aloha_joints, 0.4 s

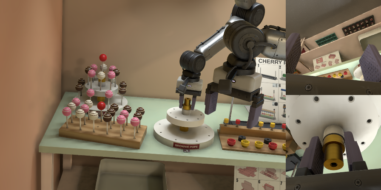R joints -48 -3 13 111 8 -64 140, 53 -295 135, 1 0 -100, 42 -91 0, 34. L joints 49 18 -58 80 49 -96 48, 561 100 366, 0 0 -100, 0 -100 0, 94. Torso joints 746. Base. Camera 1417 456 724, -77 -54 -34, -60 80 8
[0.852, 0.318, -1.019, 1.388, 0.852, -1.672, 0.836, 1.00, -0.831, -0.054, 0.223, 1.936, 0.146, -1.110, 2.448, 0.36, 0.746, 0.000, 0.000, 0.000]

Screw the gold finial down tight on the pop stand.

[0.852, 0.318, -1.019, 1.387, 0.852, -1.672, 0.836, 1.00, -0.833, -0.032, 0.203, 1.936, 0.146, -1.110, 2.415, 0.48, 0.746, 0.000, 0.000, 0.000]
